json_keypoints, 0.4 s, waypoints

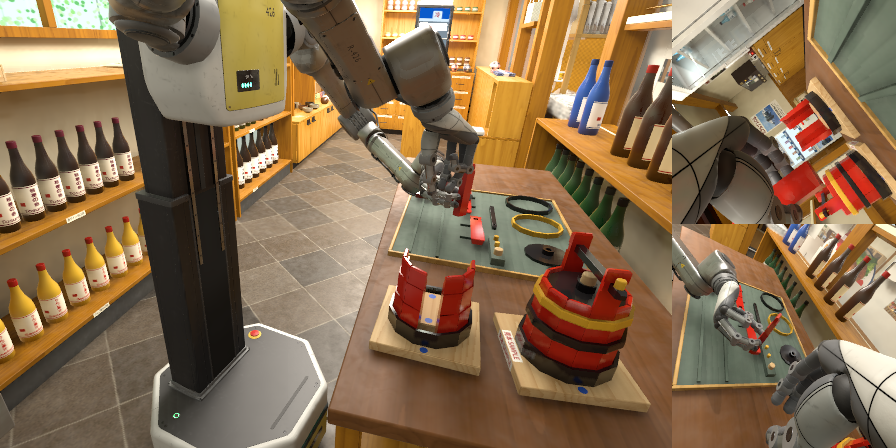R 541 -51 1038, 0 -1 -100, 51 86 -1, 21, tips 15 32 134, 26 69 136, 7 69 135, -11 43 71. L 563 141 951, 85 -53 -1, 53 85 0, 26, tips 15 -30 134, 25 -72 136, 7 -71 135, -11 -46 60. Base. Camera 641 -735 1267, -36 83 -43, 91 42 4
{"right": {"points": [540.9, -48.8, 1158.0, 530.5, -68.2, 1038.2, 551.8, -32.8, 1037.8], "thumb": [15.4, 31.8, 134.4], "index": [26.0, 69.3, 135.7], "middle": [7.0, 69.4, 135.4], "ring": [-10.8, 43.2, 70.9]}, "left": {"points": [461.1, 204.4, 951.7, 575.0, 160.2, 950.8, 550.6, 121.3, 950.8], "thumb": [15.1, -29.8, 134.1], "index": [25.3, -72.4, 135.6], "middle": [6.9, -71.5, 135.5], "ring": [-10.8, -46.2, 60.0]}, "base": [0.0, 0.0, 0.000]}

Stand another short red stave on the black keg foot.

{"right": {"points": [551.6, 14.0, 1167.2, 553.2, -9.2, 1047.7, 555.0, 32.1, 1046.8], "thumb": [15.3, 31.0, 134.4], "middle": [7.0, 69.7, 135.4], "ring": [-10.7, 43.2, 70.9]}, "left": {"points": [460.8, 205.7, 950.9, 570.7, 155.1, 950.1, 554.3, 128.9, 950.1], "thumb": [15.1, -46.8, 129.2], "index": [24.3, -63.7, 133.5], "middle": [6.4, -62.7, 132.5], "ring": [-10.8, -45.8, 60.1]}, "base": [0.0, -0.1, -0.001]}
